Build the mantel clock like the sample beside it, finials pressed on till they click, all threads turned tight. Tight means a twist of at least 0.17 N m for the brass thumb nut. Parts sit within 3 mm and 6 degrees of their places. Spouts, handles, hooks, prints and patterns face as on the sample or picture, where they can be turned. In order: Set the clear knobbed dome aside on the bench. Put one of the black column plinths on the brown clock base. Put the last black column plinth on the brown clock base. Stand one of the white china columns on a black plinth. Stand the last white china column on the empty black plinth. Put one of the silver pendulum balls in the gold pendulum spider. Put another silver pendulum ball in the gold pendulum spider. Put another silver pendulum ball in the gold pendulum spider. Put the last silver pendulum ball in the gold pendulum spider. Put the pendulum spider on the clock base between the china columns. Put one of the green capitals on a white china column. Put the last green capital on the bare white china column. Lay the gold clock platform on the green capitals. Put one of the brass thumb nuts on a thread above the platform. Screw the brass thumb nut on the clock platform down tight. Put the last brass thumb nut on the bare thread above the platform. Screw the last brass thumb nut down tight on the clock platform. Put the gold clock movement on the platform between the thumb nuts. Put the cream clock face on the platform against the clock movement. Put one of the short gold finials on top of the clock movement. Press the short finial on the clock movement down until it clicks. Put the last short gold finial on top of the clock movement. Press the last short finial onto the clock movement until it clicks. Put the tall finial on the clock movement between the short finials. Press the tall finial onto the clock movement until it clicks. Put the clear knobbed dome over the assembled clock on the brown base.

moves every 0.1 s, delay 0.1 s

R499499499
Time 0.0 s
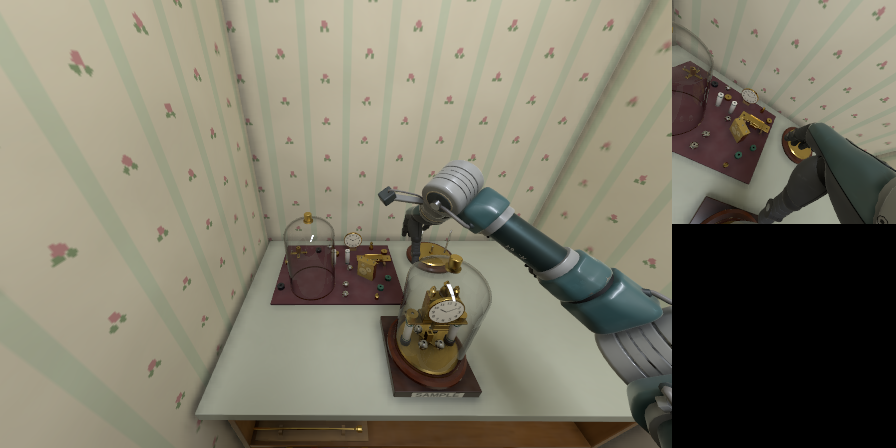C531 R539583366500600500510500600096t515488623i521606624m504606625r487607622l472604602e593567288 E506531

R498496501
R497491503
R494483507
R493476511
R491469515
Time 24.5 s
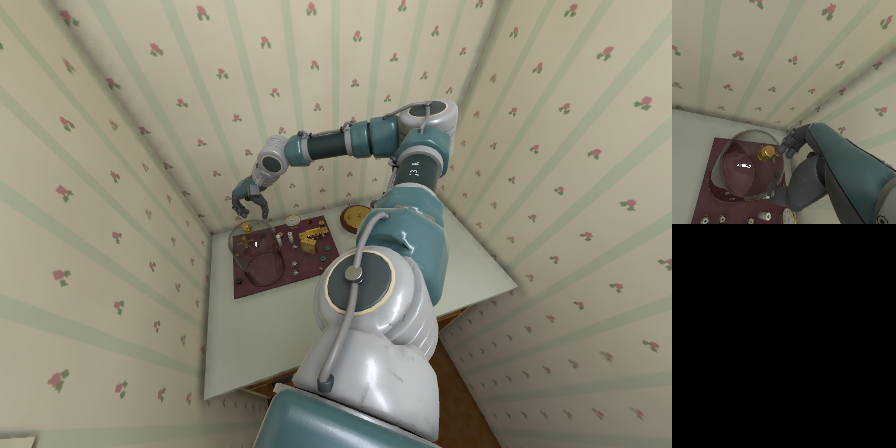C549 R430620367500600500401500513046t515516624i524577625m506577625r491540566l479539559e534551351 E427549

R482503492501495500500
R490502494
R496501496500500500500
hold
hold
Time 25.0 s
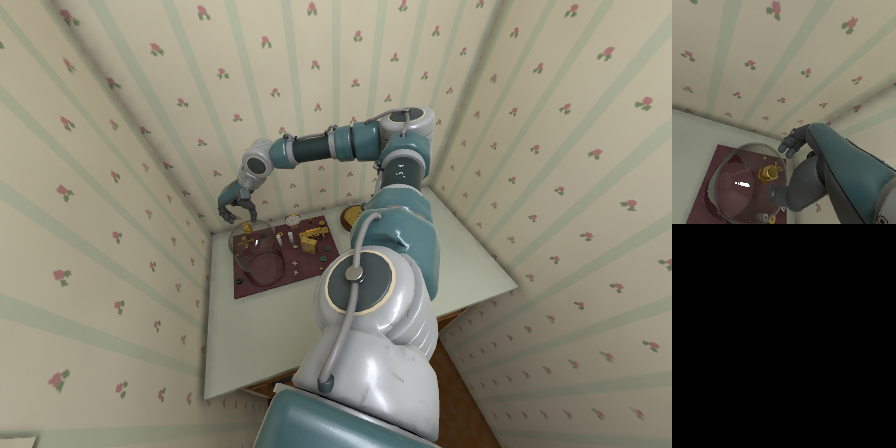C549 R423622364500600500400500503047t515516624i524578625m506578625r490540566l478539560e527554353 E427549

R502506498t500503500i500498500m500498500
R503512498t500506500i500495500m500495500
R503516498
R502515498t500505500i500495500m500495500
R501510498t500504500i500495500m500495500
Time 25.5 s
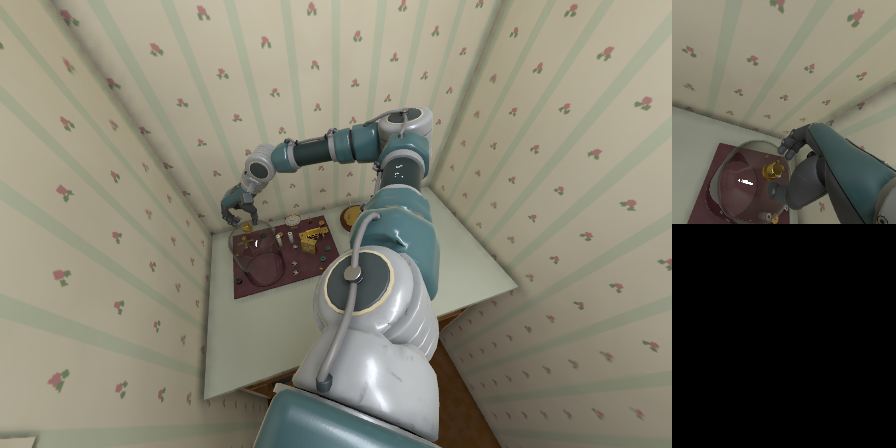C549 R423626364500600500400500503039t515520625i524574625m506574625r490540566l478539560e527554353 E427549

Rt500504499i500498499m500498499r500500499l501500499
Rt501520495i499491498m500491497r500500497l501500498
Rt500504500i500498500m500498500r500500499l500500499
Rt501513496i499493499m500493498r500500498l500500499
Rt499491502i501503501m500504502r500500502l500500501
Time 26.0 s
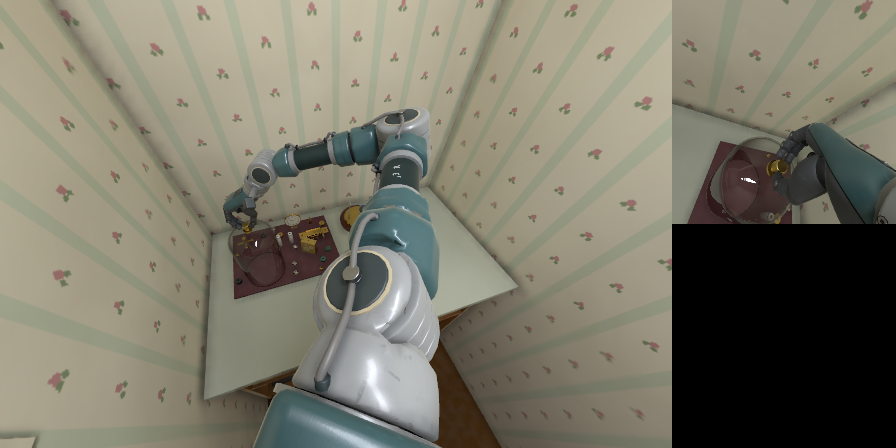C549 R424629364500600500400500503018t516533623i523566624m506565624r490540565l479539559e526555353 E427549

Rt499491502
R499499498t499489502
Rt500496500
Rt500501500
hold
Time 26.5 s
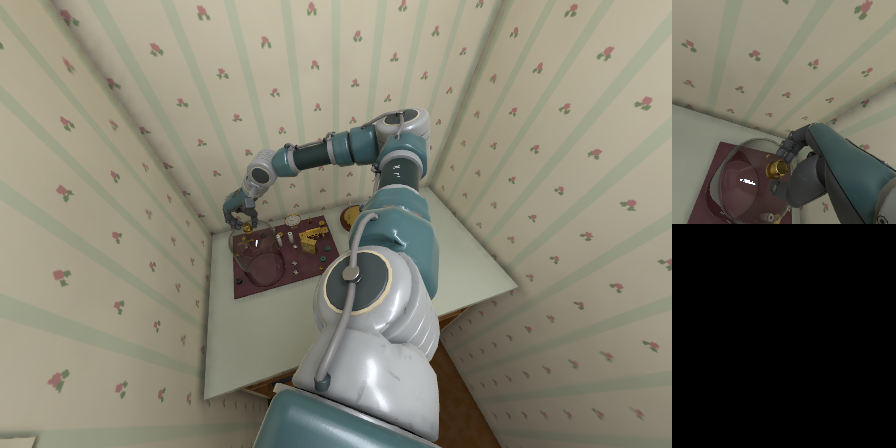C549 R423629364500600500400500503031t515523625i524569625m506569626r490540566l479539560e526555353 E427549

hold
R501499498t500506500i500496500m500495500
Rt500506500
Rt500506500i500495500m500494500
Rt500505500i500495500m500494500
Rt500500499i500495500m500494500
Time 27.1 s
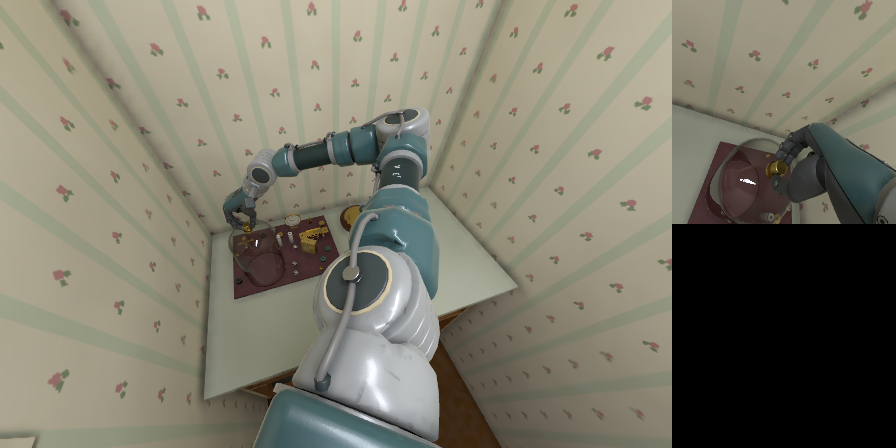C549 R423629364500600500400500503019t515530625i524564625m506563626r490540566l479539560e526555353 E427549

Rt500499499i499495500m500494499
Rt500503499i499500500m500499499
Rt501512498i499498499m500497498r500500498l500500499
Rt502519495i499495498m500495497r500500497l500500497
Rt502522493i499492497m500492496l501500497
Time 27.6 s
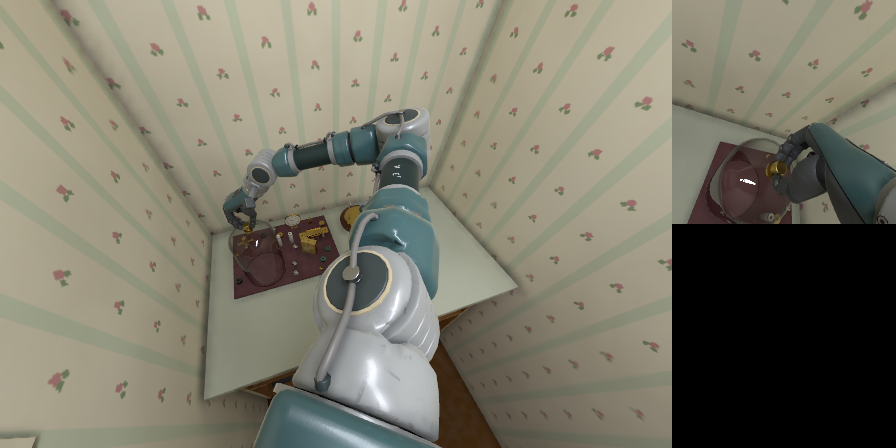C549 R423629364500600500400500503015t515531624i524562625m506560625r490540565l479539559e526555353 E427549

Rt502519494i499491497r500500497
Rm500491496r500500497l501501498
Rr500500497l500500498
Rr500500497l500500498
Rr500500497l500500498
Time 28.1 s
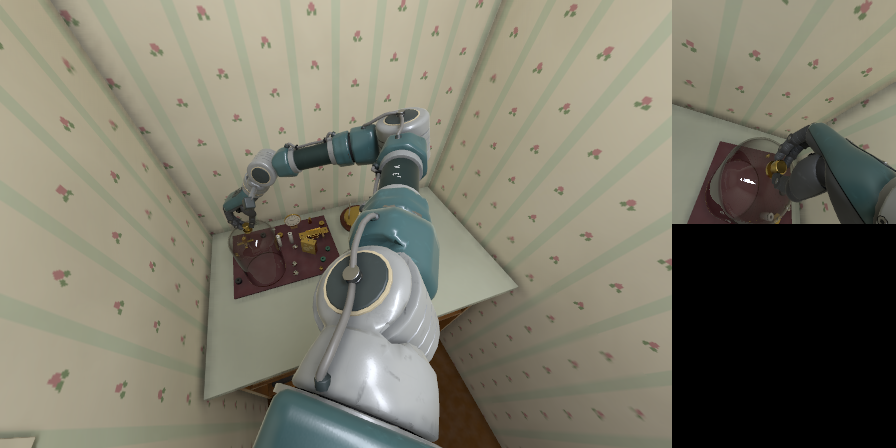C549 R423628364500600500400500503013t515532624i524561625m507560625r490540561l479540555e526555353 E427549

R500496498
R500491497r500501498l500501498
R501487493
R505484485
R508485476500497500500m499491496r499501498l500501499
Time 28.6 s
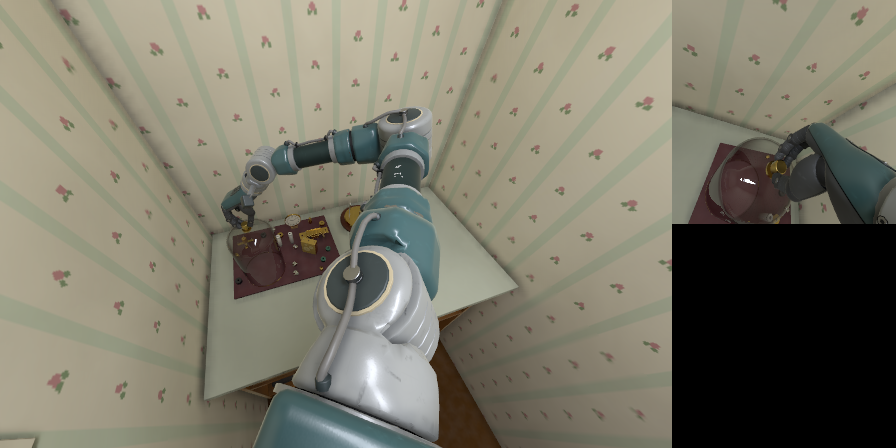C549 R424626362500600500400500503013t515532624i524561625m507560625r491541558l479541552e527554353 E427549

R509487470500491500500
R509491466500486500500
R509494465500484500500r500502499l500501499
R510496465500482500500
R510496466500481500500
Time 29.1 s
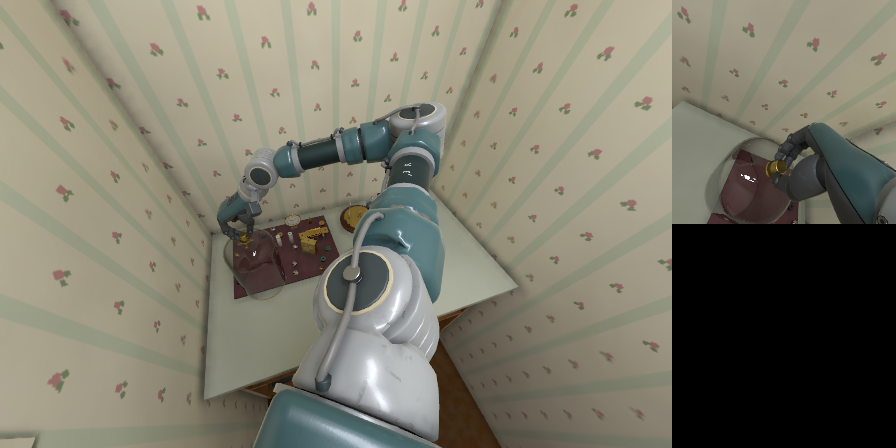C549 R428621347500600500401500484013t515533624i524561625m506560625r490542556l478542551e531552352 E427549

R509497468500481500500
R508497468499481500500
R508497469499480500500
R509498469500480500500
R509498469500480500500
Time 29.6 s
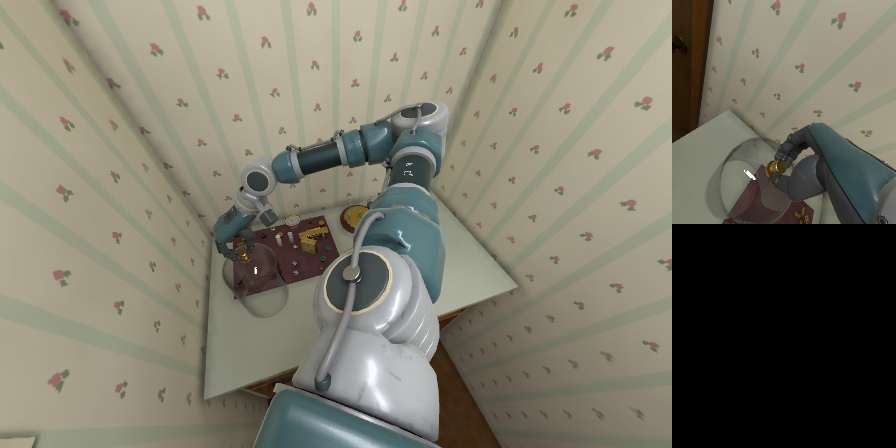C549 R432621332500600500413500451013t515533624i524561625m506560625r490543556l478542551e532551351 E427549

R509499468499481500500
R509500467499481500500
R509501467500481500500
R509502467500482500500
R509503468500485500500
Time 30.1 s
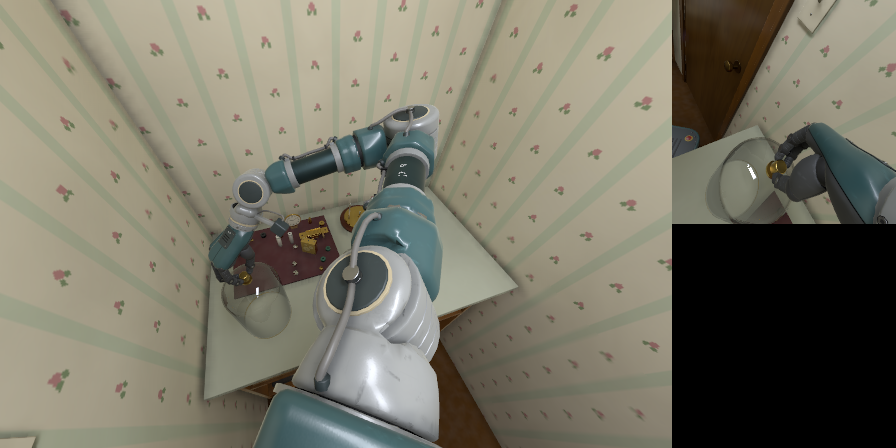C549 R437621317500600500434500425013t515533624i524561625m506560625r490543556l478542551e529553353 E427549

R509505470500488500500
R508507473500491500500
R506508478
R504509485500498499500
R503507492
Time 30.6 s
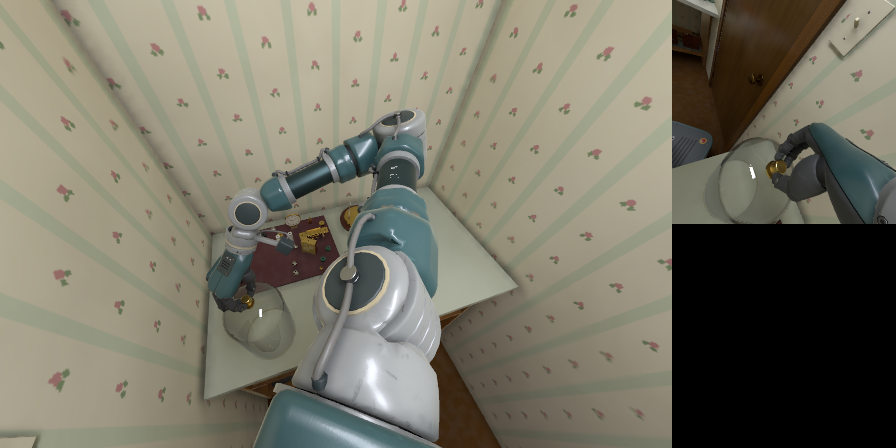C549 R440625304500600500447500415013t515533624i524561625m506560625r490543556l478542551e525556354 E427549

R502503496
hold
hold
hold
R500499498
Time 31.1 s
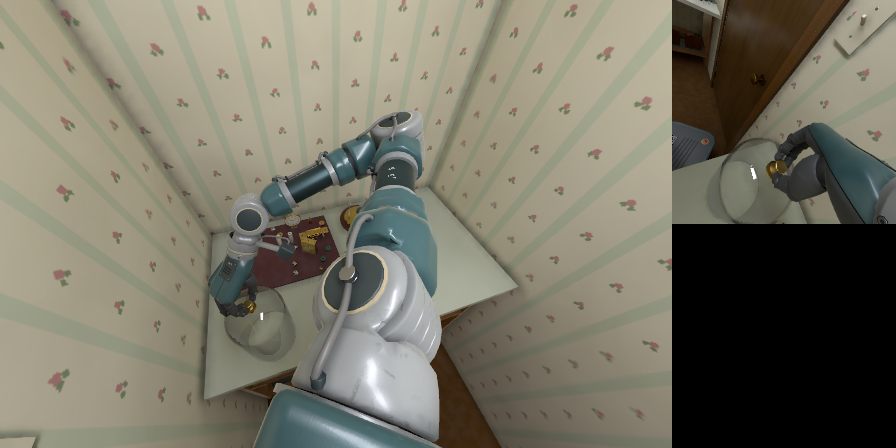C549 R441627303500600500448500415013t515533624i524562625m506560625r490543556l478542551e524556354 E427549

R500501498
R500503499
R501504499
R501504498
R501504498
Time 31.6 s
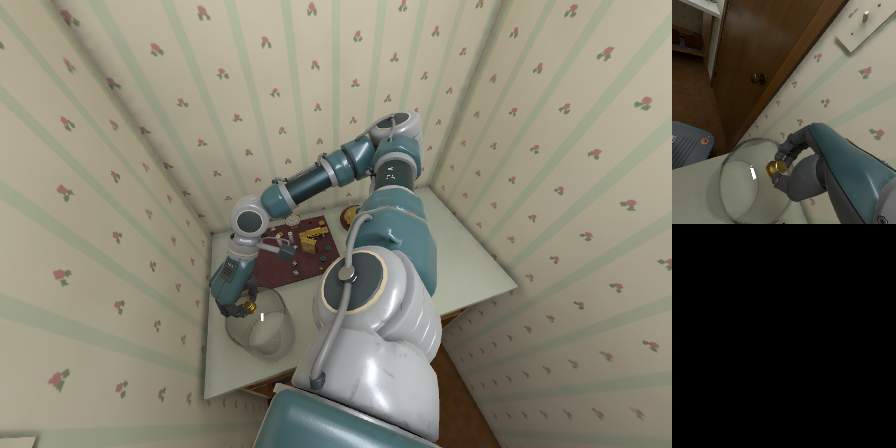C549 R441629303500600500448500415013t515533624i524562625m506560625r490543556l478542551e523557354 E427549

R501504498
R501504498
R501498498
R500498499
hold
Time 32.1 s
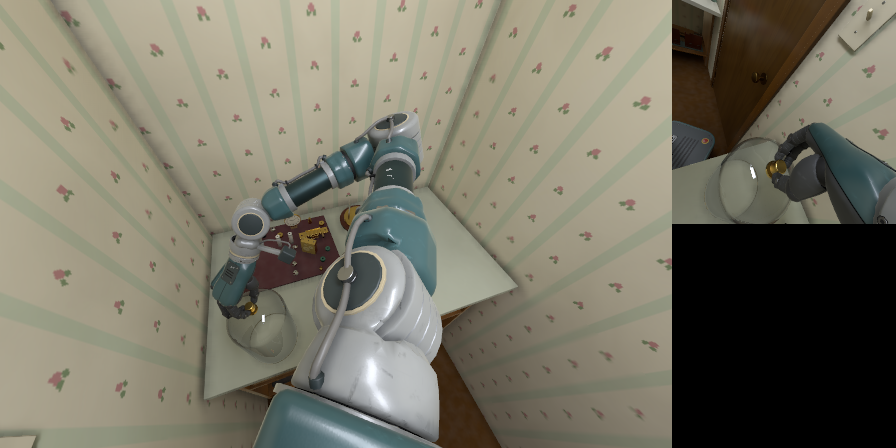C549 R440630303500600500448500415013t515533624i524561625m506559625r490543556l478542551e522557354 E427549

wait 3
Rt501517494i498491497m500493497
R500500499t500508498i499496499m500496499
Rt500499500i500501500m499500500
Rm500501500
Rt500499500i500502500m500502500
Rt500499500i500502500m500503500
Rt500497500i500503500m500504500
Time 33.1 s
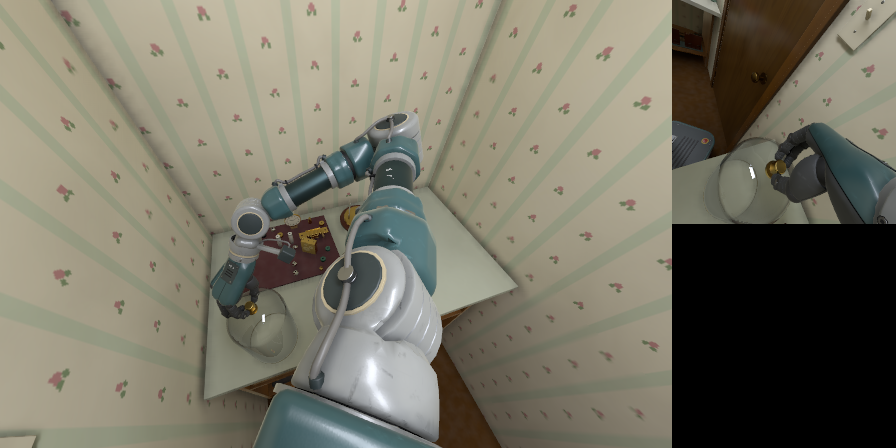C549 R440630303500600500448500415017t515530625i525563625m506561625r490543556l478542551e522557354 E427549

Rt500495500i500504500m500506500r500499502l500499501
Rt500496500i499502500r500498506l501497503
Rt500498500i499501500r500499505l501498506
Rr500499503l500499504
Rt500501500r500498504l500500502
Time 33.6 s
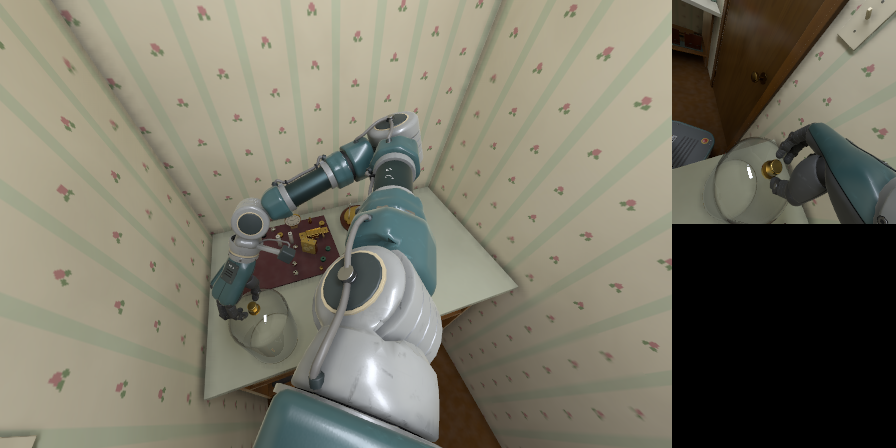C549 R440630303500600500448500415027t515526625i524567625m506567625r490541560l479540554e523557354 E427549

Rl500500502
Rr500499503
Rr500500502
Rl500500502
Rr500501501
Rr500501501
R502500498
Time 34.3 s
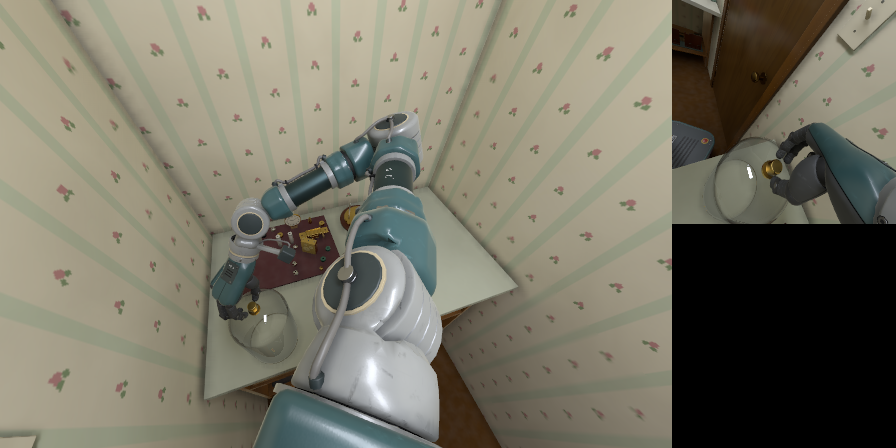C549 R440630303500600500448500415026t515526625i524567625m506567625r490540566l478540559e523557354 E427549

Rl501499501
hold
hold
R500494498
R500489498
R501485498
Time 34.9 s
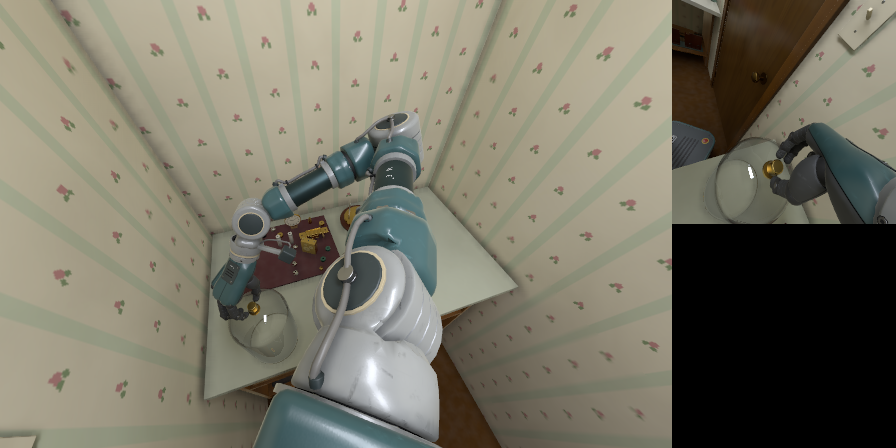C549 R441630303501600500448500415026t515526625i524567625m506567625r490540566l479539560e523557354 E427549

R501486498
R501491498
hold
hold
hold
Rt500499500i500502501m500499499
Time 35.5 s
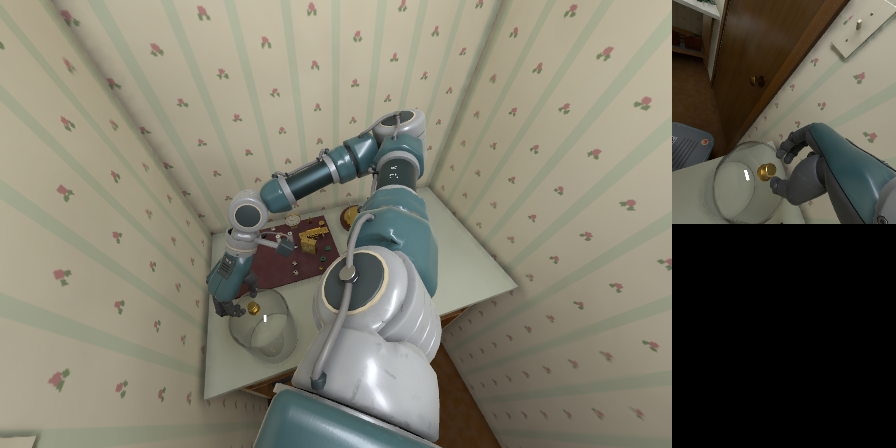C549 R441625303500600500448500415026t515526625i524567625m506567625r490540566l479539560e524556354 E427549

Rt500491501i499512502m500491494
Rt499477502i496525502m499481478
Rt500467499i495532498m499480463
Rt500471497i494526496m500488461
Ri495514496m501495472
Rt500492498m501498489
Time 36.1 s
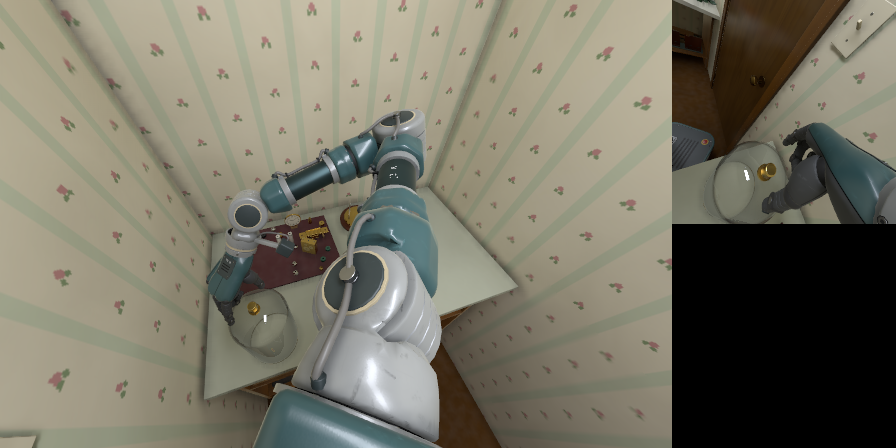C549 R441625303500600500448500415062t515496625i519600626m505545588r490540566l479539560e524556354 E427549

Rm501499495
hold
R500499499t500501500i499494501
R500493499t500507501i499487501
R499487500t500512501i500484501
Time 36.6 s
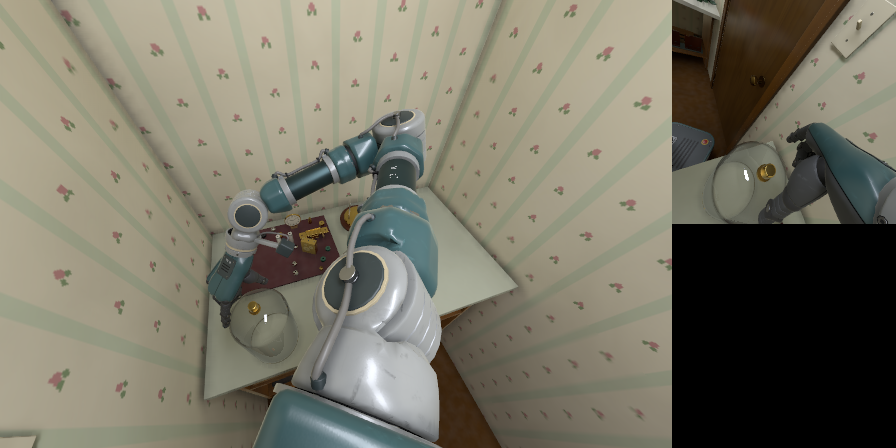C549 R441625303500600500448500415070t515488623i515604624m506544575r490540566l479539560e524556354 E427549

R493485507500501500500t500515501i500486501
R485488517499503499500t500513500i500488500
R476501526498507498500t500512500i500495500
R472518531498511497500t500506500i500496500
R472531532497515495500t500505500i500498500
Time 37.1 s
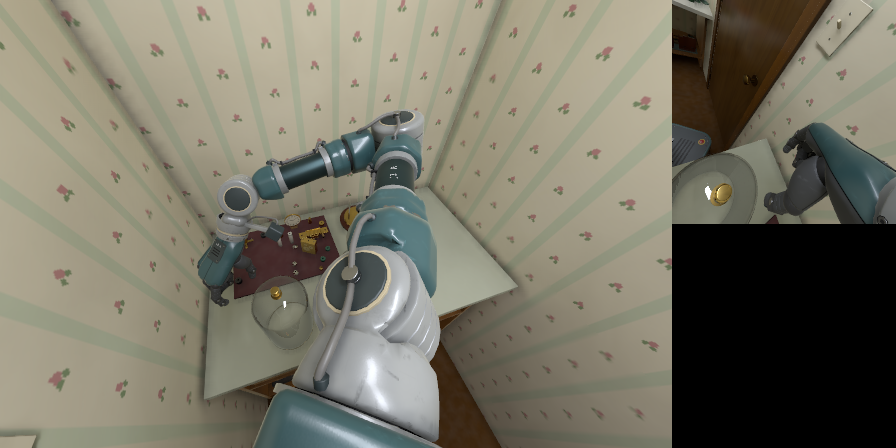C549 R435620310502600498444500417041t515507624i515583625m506544575r490540566l479539560e522556355 E427549

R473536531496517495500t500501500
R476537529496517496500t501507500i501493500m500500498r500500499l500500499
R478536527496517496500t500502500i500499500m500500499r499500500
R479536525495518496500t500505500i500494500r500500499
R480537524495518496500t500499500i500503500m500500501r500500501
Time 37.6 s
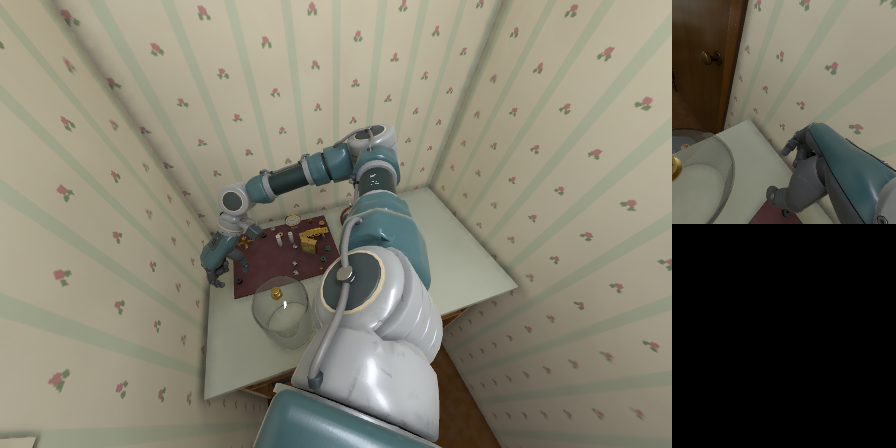C549 R422638325509599489423500436031t515514624i515577625m506544573r490540566l479539559e512564356 E427549

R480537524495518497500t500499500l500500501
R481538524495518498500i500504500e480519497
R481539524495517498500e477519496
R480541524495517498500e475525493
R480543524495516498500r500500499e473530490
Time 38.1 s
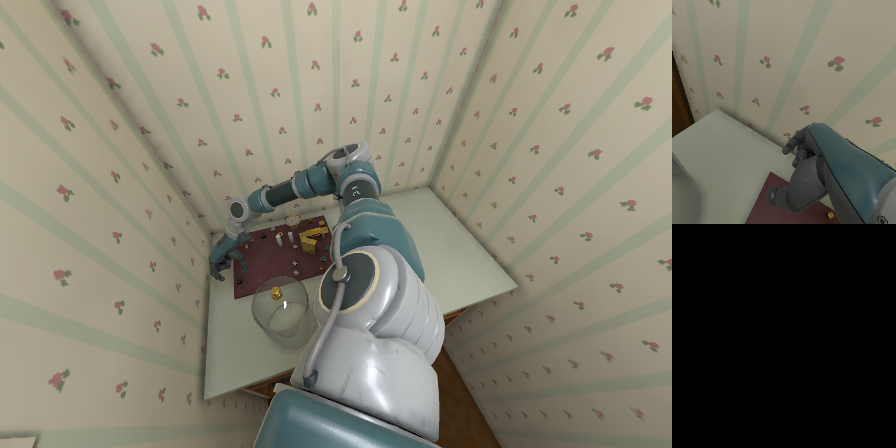C549 R411657338510597476407500463033t515514624i515580625m506544574r490540567l479539560e502574354 E427549

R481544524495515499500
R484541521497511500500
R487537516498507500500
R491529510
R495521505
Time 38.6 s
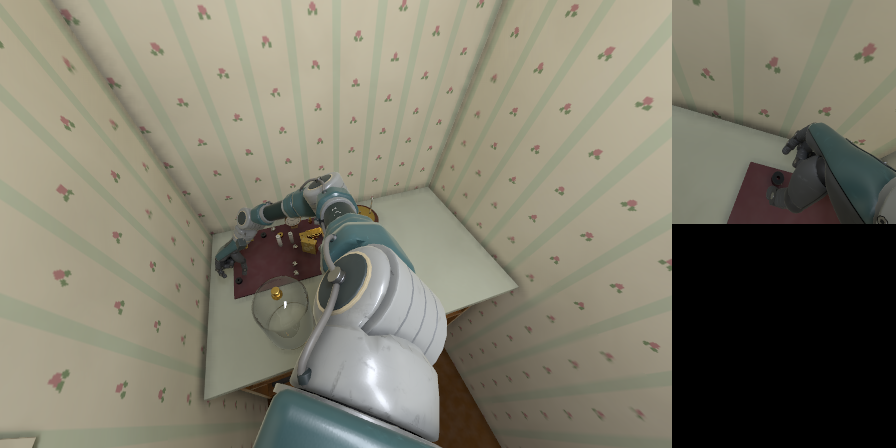C549 R402679349506594466401500484033t515513624i515580625m506544574r490540566l478539560e488590347 E427549

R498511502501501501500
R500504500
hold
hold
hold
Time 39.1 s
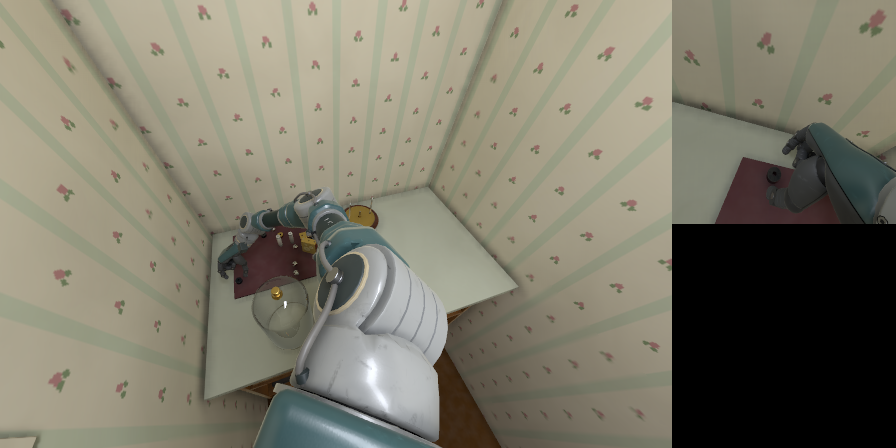C549 R401685350505594466401500486033t515513624i515580625m506544574r490540566l478539560e484595344 E427549

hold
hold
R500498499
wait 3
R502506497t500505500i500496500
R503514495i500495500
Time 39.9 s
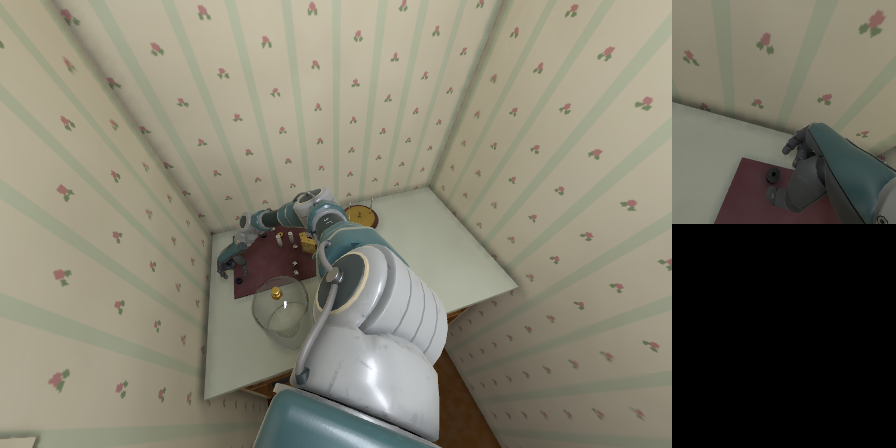C549 R400685351505594466401500486033t515513624i515580625m506544574r490540566l478539560e484595344 E427549

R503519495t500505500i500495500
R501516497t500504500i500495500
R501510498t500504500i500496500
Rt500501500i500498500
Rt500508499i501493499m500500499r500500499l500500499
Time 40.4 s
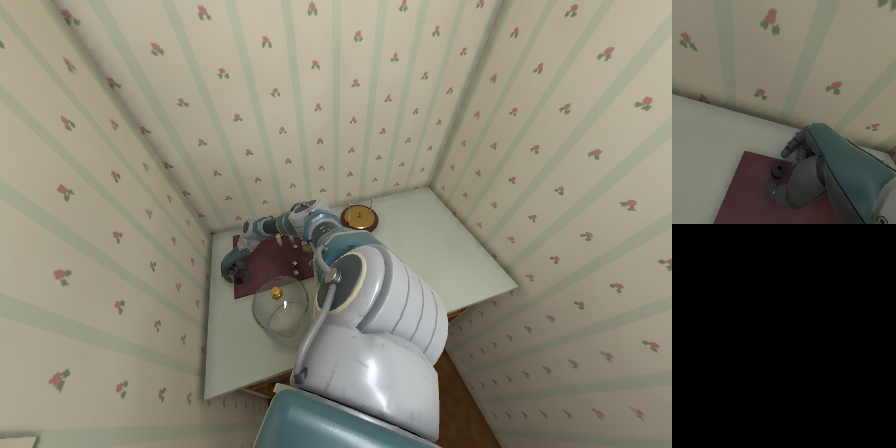C549 R401692350505594466401500486024t516519624i515573625m506544574r490540566l478539560e481600340 E427549

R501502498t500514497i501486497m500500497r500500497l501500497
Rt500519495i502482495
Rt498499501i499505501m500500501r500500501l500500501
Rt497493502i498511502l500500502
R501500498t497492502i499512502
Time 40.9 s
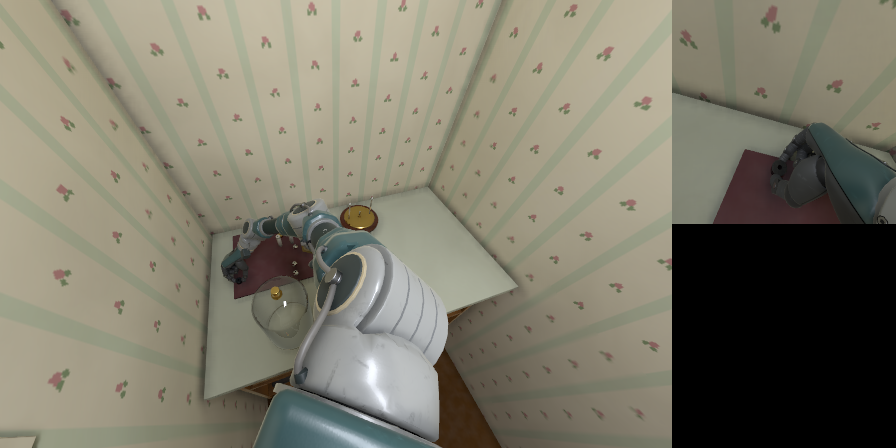C549 R401693350505594466401500486010t517528623i516563624m507544572r490540564l479539558e480600339 E427549

R502499498t497492501i499508501
Rt497492501i500501500
R503499499t497493501i500498500
Rt497494501i500497500
hold
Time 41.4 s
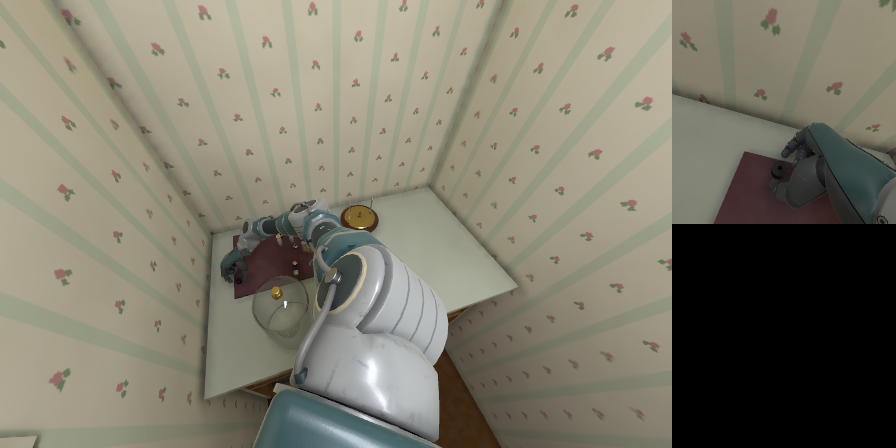C549 R401692350505594466401500486021t515522624i515573625m507544574r490540566l479539560e481600340 E427549

hold
Rt500505500i500495500
Rt500507500i500494500
Ri500494500
Rt499508499i500494500
Rt499508499i500494500
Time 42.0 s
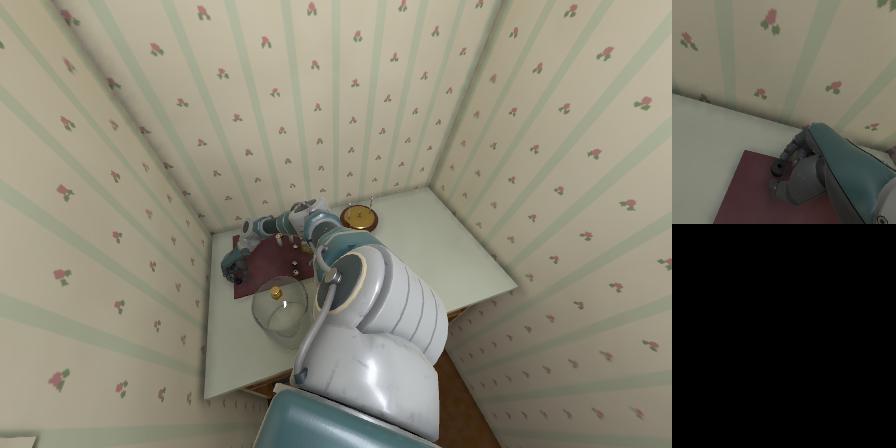C549 R401692350505594466401500486016t516524625i515567626m507544574r490540566l479539560e480600340 E427549

Ri500494500
Rt499506500i501494500
Rt500506498i501494498
Rt500513496i502488496m500500497r500500498l500500498
Rt501519493i503483493r500500497l501500497
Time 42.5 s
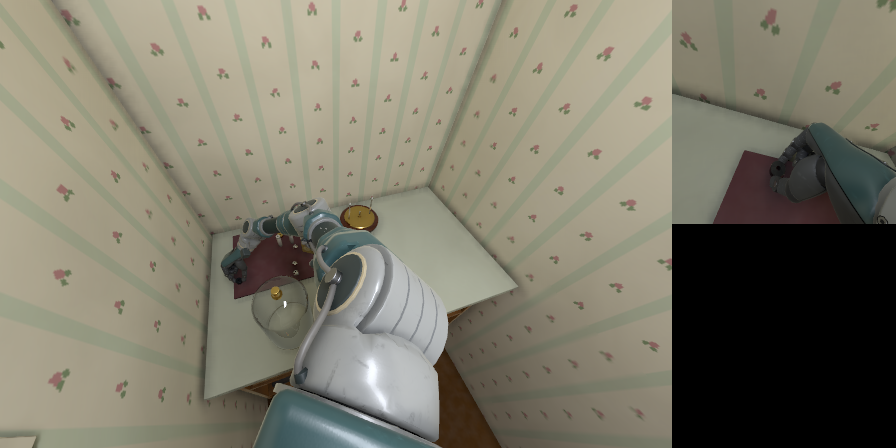C549 R401692350505594466401500486010t516528625i515561626m507544574r490540566l479539560e481600340 E427549

Rt501519494m500500497
Rt501519494i503483493m500500497r500500497l501501497
Ri503483494m500500497r500500497
Rm500500497l500500498
Rm500500497r500500497l500500498
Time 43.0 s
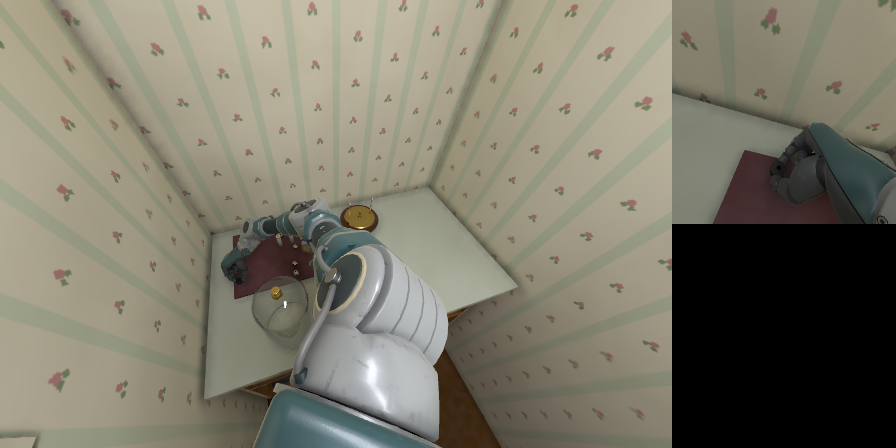C549 R401692350505594466401500486008t516529624i516560625m507544569r490540561l479540555e481600340 E427549

R501496498
R502489498m500500497r500501497l500501498
R507481502t501514496i501486495m500500497l500501498
R518474509t501509498i500491497e520479518
R529473517500501498500m500501498r499501499l500501499e526477518
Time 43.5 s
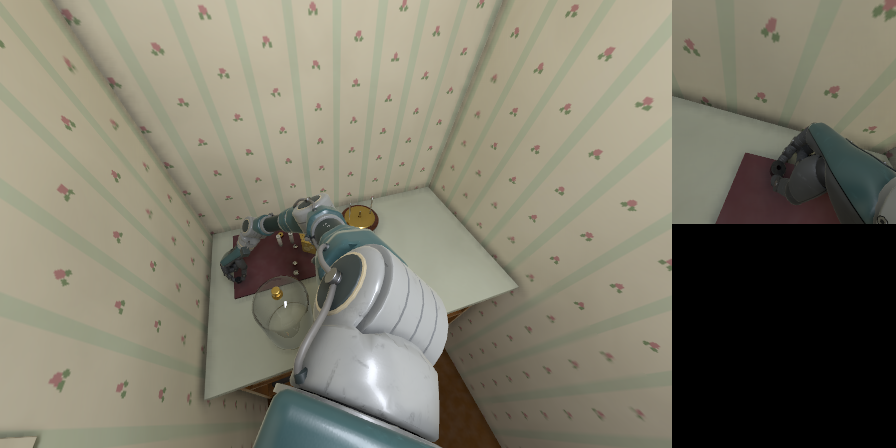C549 R402689350505594466401500486008t515529624i516561626m507544565r490541558l479540552e484597342 E427549

R537476522500506494500e528474518
R539480523500510490500t502512497i502489496r499502499
R537484522500513487500t501510498i501490497
R532486520500515486500t502512497i502489497
R530489518500516487500t501511497i502490497
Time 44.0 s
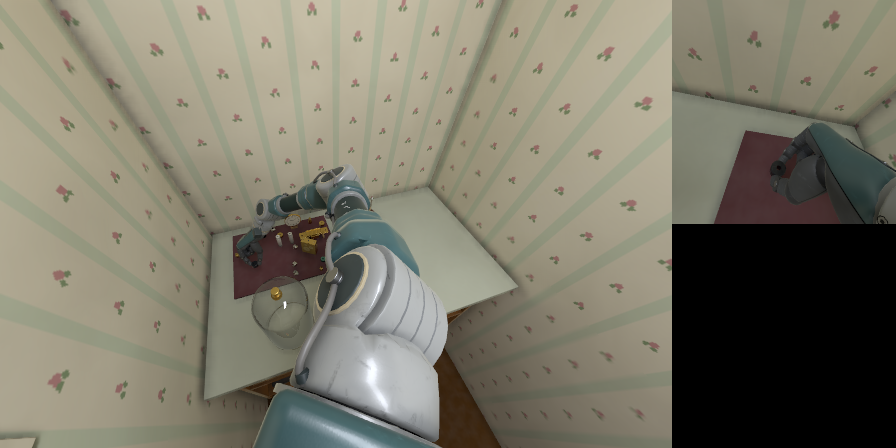C549 R418678361512593466401512498009t516528624i515561625m507545563r490542556l478541551e498583351 E427549

R529490517501516488500t500509498i501491498
R528491516502516488500t500509498
R527491516502517489500
R526492515502517490500
R526492515503517490500
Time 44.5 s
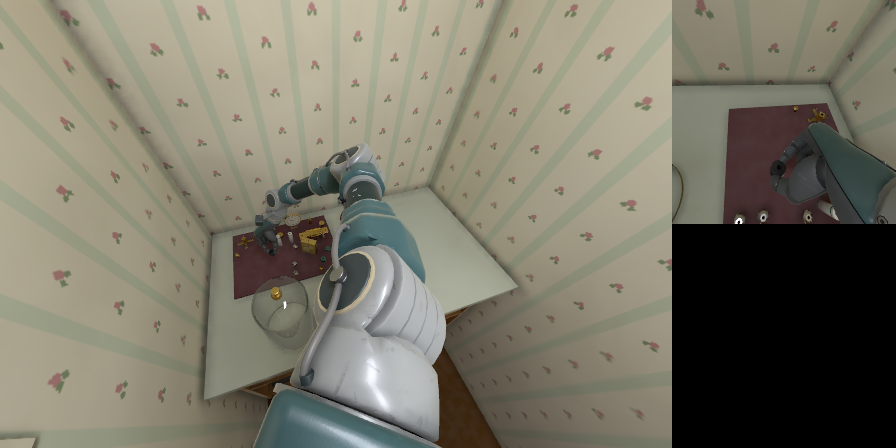C549 R433673371521590462409532526009t516529624i515562626m507545563r490543556l478541551e506573354 E427549

R525492514503518491500
R525492513504518491500
R525493513504518492500
R524493513504519493500
R524494513505519494500
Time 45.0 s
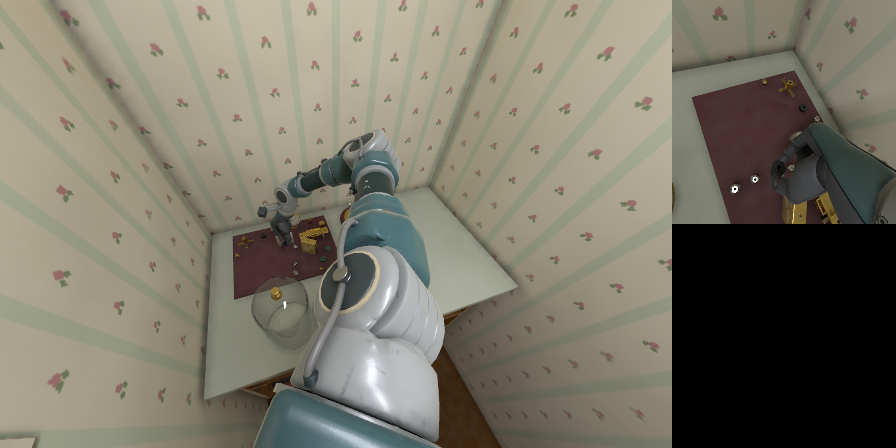C549 R446670379523589461427543554009t516529624i515562626m507545563r490543556l478541551e513566355 E427549

R524494513505519494500
R524493512505519495500
R524493512506519496500
R525493512506519496500
R525494512506519497500
